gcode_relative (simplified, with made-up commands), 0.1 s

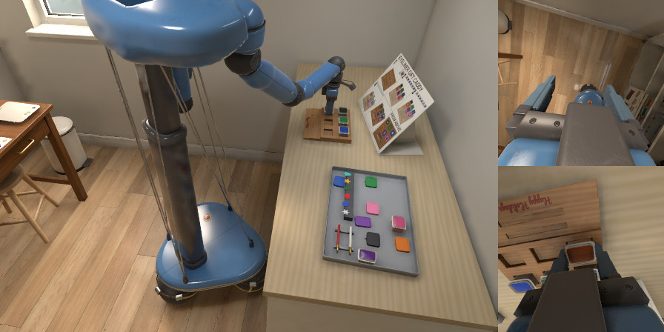R 662 -147 890, 0 0 -100, 77 64 1, 51. L 245 497 962, 14 25 -96, 70 -71 -8, 94. Base. Camera -569 -1019 1840, 48 57 -67, 76 -65 -1

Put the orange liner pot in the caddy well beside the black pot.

T1 G91 G1 X0.0 Y0.0 Z0.0 A0.0 B0.0 C0.0 S66.1
